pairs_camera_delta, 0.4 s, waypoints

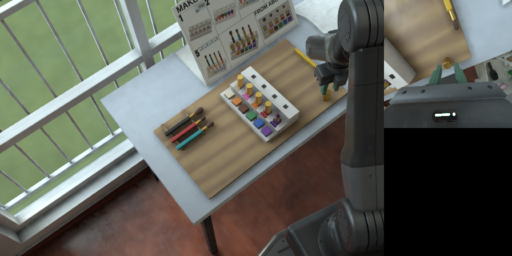R 431 -123 1362, 10 47 88, 96 -29 4, 31. Base. Camera 1251, -10 -47 -88

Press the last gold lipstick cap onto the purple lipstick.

position x=+0 y=+10 z=+17 rotation rx=-0.6 ry=-0.2 rz=-0.4 | base forward=+0 left=+0 turn_left=+0.0
